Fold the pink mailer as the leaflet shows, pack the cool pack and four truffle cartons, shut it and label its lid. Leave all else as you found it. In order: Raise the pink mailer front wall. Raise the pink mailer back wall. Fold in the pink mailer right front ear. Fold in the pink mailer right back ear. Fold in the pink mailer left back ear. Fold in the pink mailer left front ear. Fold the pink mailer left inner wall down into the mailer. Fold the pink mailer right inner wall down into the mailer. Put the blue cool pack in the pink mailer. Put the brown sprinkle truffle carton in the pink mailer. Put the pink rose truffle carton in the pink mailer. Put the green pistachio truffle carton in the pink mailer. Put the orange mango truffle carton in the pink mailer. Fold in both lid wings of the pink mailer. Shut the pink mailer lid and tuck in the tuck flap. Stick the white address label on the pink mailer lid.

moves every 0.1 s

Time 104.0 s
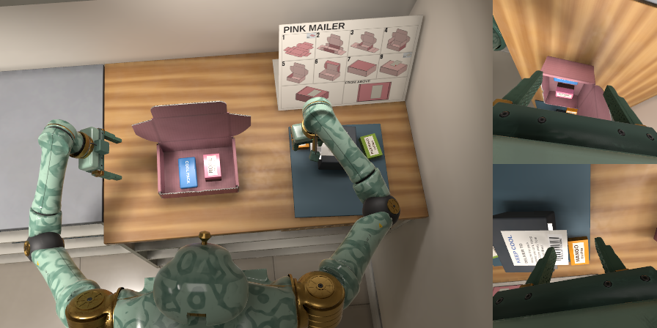C572 R550837376499600500402499479063e588800317 L411827359547588504491500600100e372813295

R565501509500497499500e517499484
R565501509
R566502509500498500500
R566502509501497500505
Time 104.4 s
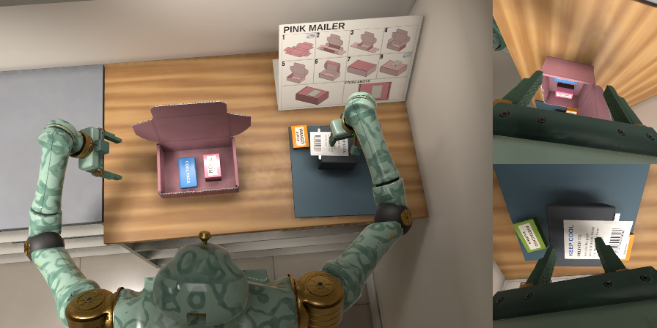C572 R577837380499600499403499476063e594799312 L411827360547588504491500600100e372813295

R562502509501497499500
R550501507501498499497
R536501505500499499500
R519500503
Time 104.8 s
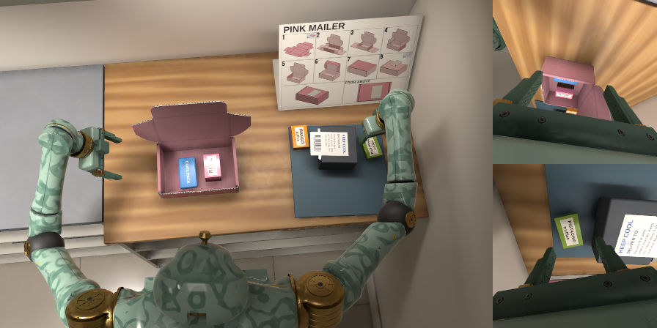C572 R599838383499600500404499472065e595797312 L411827360547588504491500600100e372813295

hold
hold
hold
hold
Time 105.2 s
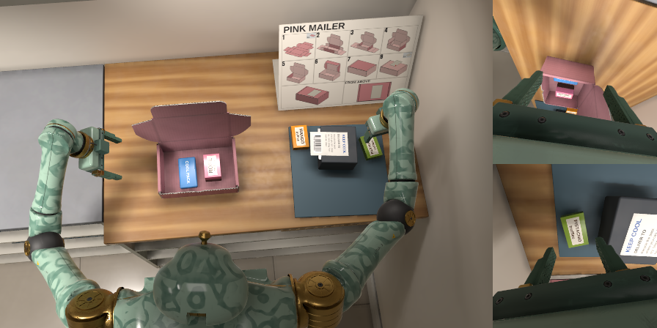C572 R600838383500600500404500472065e595796312 L411827360547588504491500600100e372813295

hold
hold
hold
R499499500
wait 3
R501504497
R501510494
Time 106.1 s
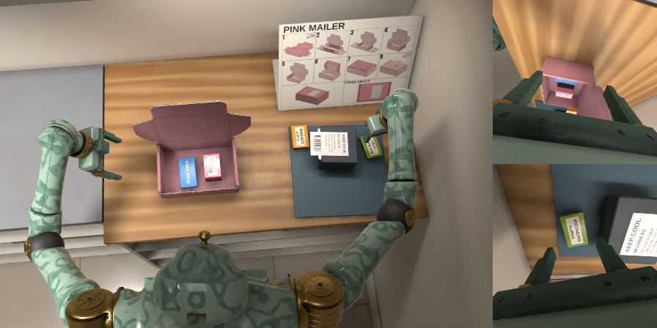C572 R600839383500600500404500472065e595797312 L411827360547588504491500600100e372813295

R502523493
R502536493
R501542495
R500539498
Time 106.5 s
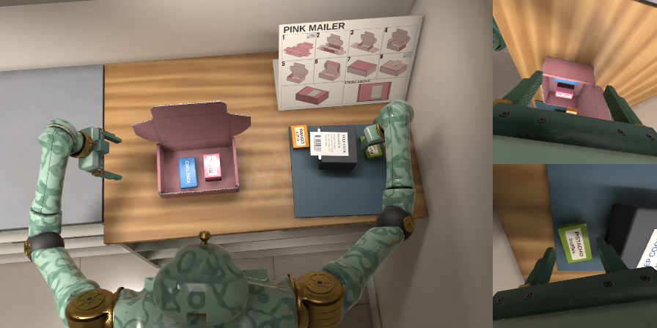C572 R601850381500600500404500472065e595802309 L411827360547588504491500600100e372813295

R500527500
R500516499
R500506499
hold
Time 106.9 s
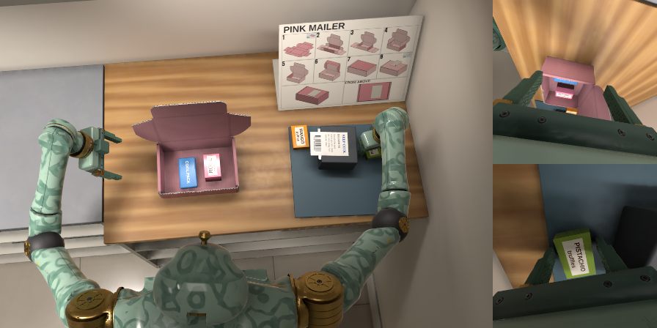C572 R601860381500600500404500472065e593805309 L411827360547588504491500600100e372813295

hold
R500499500500500500478
hold
hold
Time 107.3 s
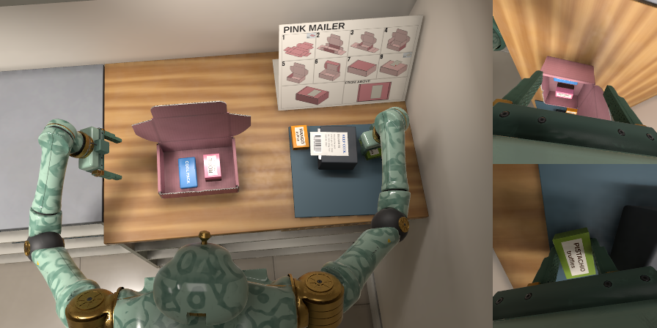C572 R601860381500600500404500472049e593805309 L411827360547588504491500600100e372813295

hold
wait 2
R500490499
R500479500
R500463500
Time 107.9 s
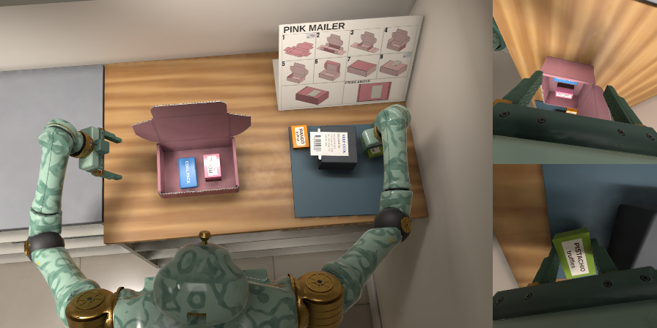C572 R601855381500600500404500472049e594804309 L411827360547588504491500600100e372813295

R499451499e507485502
R495447499500501500500e506483503
R488452498
R471469496
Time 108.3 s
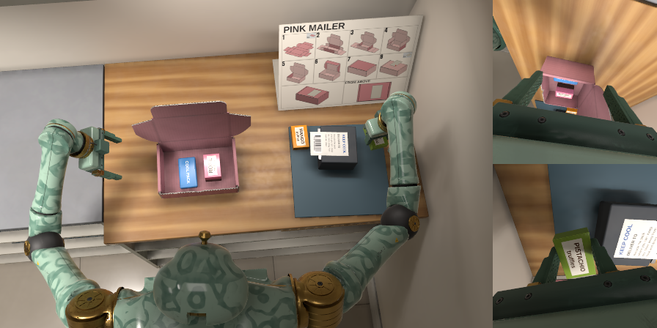C572 R597835380500600501404500473049e597797309 L411827360547588504491500600100e372813295

R453485493500501500500
R440496491500502500500
R434500490499503501500
R433501490
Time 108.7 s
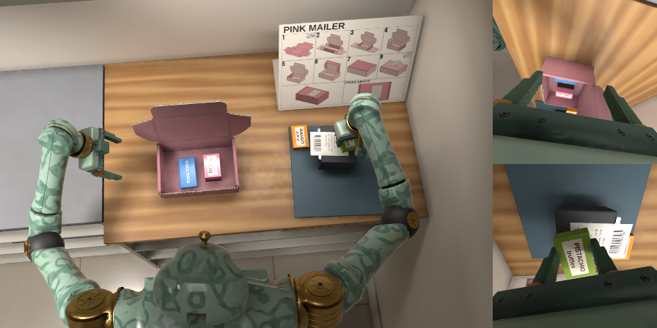C572 R573833377501600500403501476049e597796310 L411827360547588504491500600100e372813295

R434501491499502501500e485505514
R434501490500502501500e481506516
R434501490500502501500e479504518
R435501490500502501500e476501520
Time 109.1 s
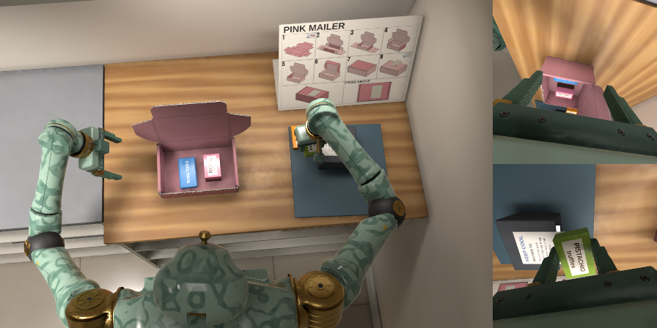C572 R546834373500600500402501479049e590798316 L411827360547588504491500600100e372813295

R435501490500502501500e472501522
R436500491500502501500e468501522
R436501491500502501500e464501522
R435501491500502500500e460500522
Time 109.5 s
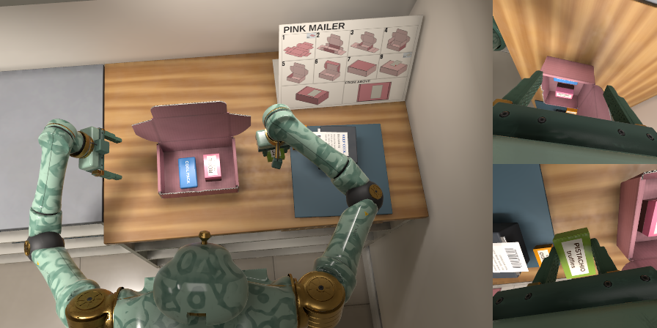C572 R522834370500600500402500482049e577798325 L411827360547588504491500600100e372813295

R436501490500502500500e458499520
R436500490500502501500e455499517
R436500490500502501500e452499515
R437500491500503501500e449499512
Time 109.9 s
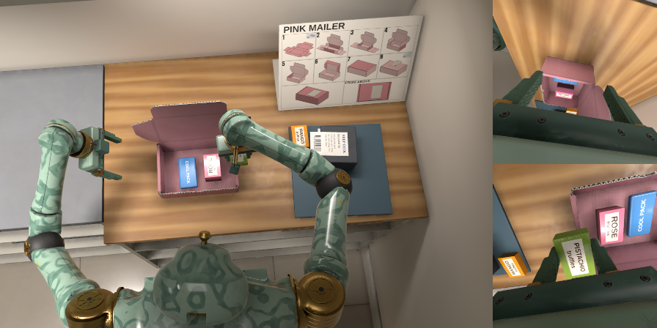C572 R492835365501600499401500485049e557797333 L411827360547588504491500600100e372813295

R436501491e447499508
R434500491501502501500e443497504
R435502490501502500500e442498499
R443506491501502501500
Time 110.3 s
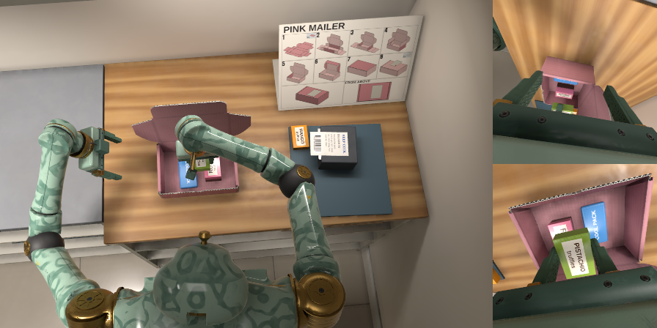C572 R465836361501600499401501489049e533796335 L411827360547588504491500600100e372813295

R456514493501501501500
R476525497
R491535499
R499540500
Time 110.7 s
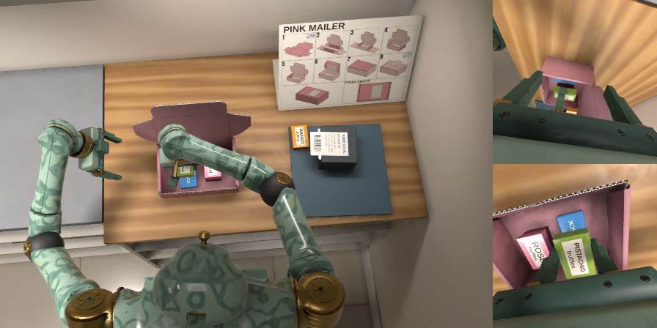C572 R456847360500600500401500490049e521801331 L411827360547588504491500600100e372813295

R501538500
R501527500
R501515500
R501506500
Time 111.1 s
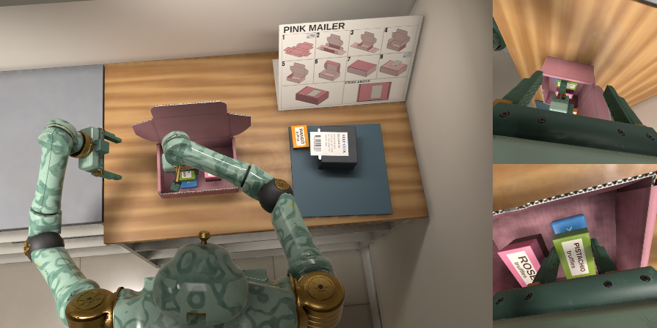C572 R456857360500600500401500489049e521807328 L411827360547588504491500600100e372813295

hold
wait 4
R501500499
hold
hold
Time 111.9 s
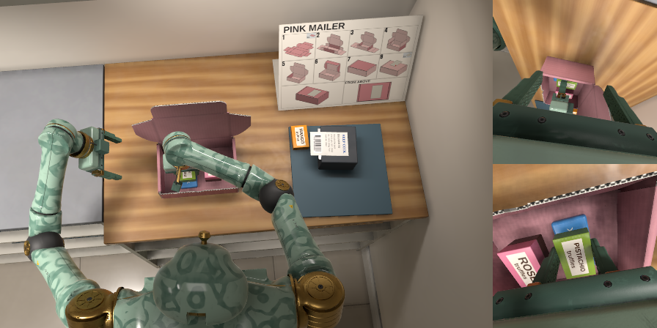C572 R456858360500600500401500489049e521807328 L411827360547588504491500600100e372813295

hold
R500499499500501500515
R500499499500501500510
R500499500500500500500
hold
